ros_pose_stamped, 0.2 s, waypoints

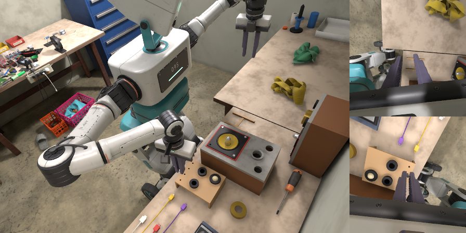R 311 -262 127, 0 0 -100, -99 -17 0, 8. L 335 309 297, 0 0 -100, 99 12 0, 31. Base. Camera 607 -576 853, -46 52 -72, 82 55 -12
right_pose: {position: {x: 0.3109, y: -0.2620, z: 0.1274}, orientation: {x: -0.764, y: 0.645, z: 0.001, w: 0.000}}
right_gripper: {position: 0.0076}
left_pose: {position: {x: 0.3350, y: 0.3094, z: 0.2971}, orientation: {x: -0.663, y: -0.749, z: 0.000, w: 0.002}}
left_gripper: {position: 0.0313}
base: {forward: 0.0000, left: 0.0000, turn_left: 0.000}

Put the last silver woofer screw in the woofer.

right_pose: {position: {x: 0.3247, y: -0.2154, z: 0.1704}, orientation: {x: -0.971, y: 0.238, z: 0.000, w: -0.001}}
right_gripper: {position: 0.0001}
left_pose: {position: {x: 0.3354, y: 0.3096, z: 0.2969}, orientation: {x: -0.666, y: -0.746, z: 0.000, w: -0.002}}
left_gripper: {position: 0.0307}
